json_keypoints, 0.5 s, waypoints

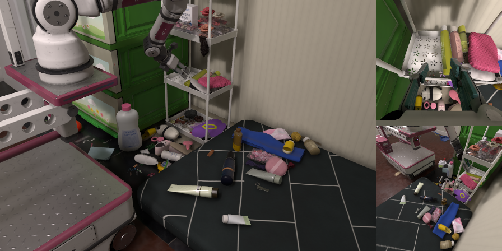R 975 104 364, 72 5 -69, 6 -100 -1, 49. Camera -73 -938 973, 62 59 -52, 69 -73 0
{"arm": {"points": [888.7, 98.1, 446.4, 973.4, 138.5, 364.1, 977.3, 69.3, 363.3]}}

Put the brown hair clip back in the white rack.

{"arm": {"points": [952.6, 82.7, 431.2, 1035.9, 125.7, 348.8, 1042.1, 56.7, 348.1]}}
